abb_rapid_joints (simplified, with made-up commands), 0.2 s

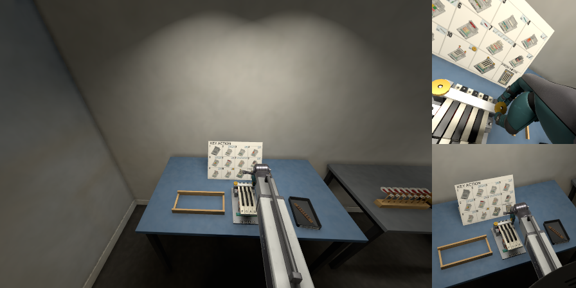R joints 6 85 94 -6 -53 13, 713 -64 115, -8 4 -100, 96 -28 -9, 19, tips 14 28 122, 24 61 123, 6 63 123, -8 29 64, -17 31 56. Torso joints 693. Base. Camera 42 174 872, 83 2 -56, 3 -100 0
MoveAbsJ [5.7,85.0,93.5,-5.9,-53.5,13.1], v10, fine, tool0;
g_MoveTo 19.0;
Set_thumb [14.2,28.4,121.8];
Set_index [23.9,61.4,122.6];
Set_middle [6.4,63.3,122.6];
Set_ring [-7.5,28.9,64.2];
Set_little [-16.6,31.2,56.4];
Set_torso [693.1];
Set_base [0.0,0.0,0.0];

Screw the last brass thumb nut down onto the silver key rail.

MoveAbsJ [1.5,85.2,106.4,-22.9,-62.0,47.9], v400, fine, tool0;
g_MoveTo 4.3;
Set_thumb [17.1,49.9,114.1];
Set_index [21.9,50.6,119.7];
Set_middle [5.8,52.9,118.5];
Set_ring [-7.9,28.3,63.5];
Set_little [-16.5,31.2,57.8];
Set_base [-0.1,0.1,0.0];
